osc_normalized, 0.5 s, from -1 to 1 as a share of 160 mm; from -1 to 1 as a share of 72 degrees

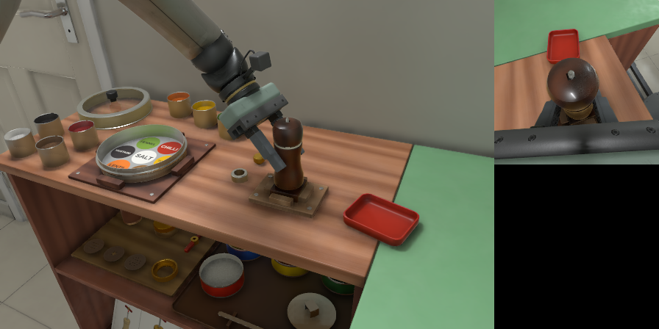R 569 -167 83, -17 -69 -71, -97 24 0, 42. Camera 23 -405 462, 72 42 -55, 46 -88 -7

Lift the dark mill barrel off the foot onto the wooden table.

[0.002, -0.001, 0.117, 0.000, 0.000, 0.000, 0.41]
